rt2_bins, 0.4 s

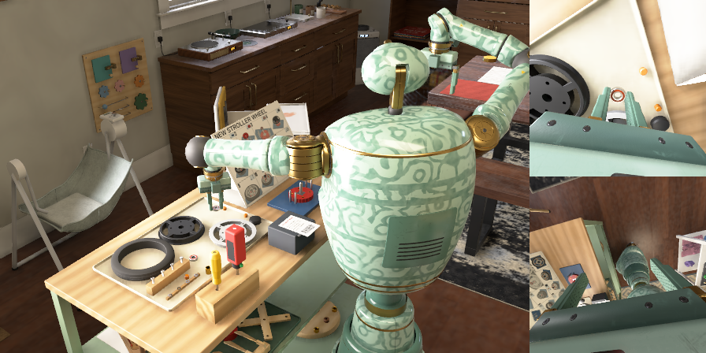R 408 -300 449, 0 0 -100, -74 -67 0, 110. L 484 451 53, 1 1 -100, 8 -100 -1, 27. Base. Camera -1166 571 1050, 87 -16 -47, -20 -98 -3

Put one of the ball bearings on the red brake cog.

0 128 128 128 128 128 128 0 128 91 175 128 128 128 254 128 128 128
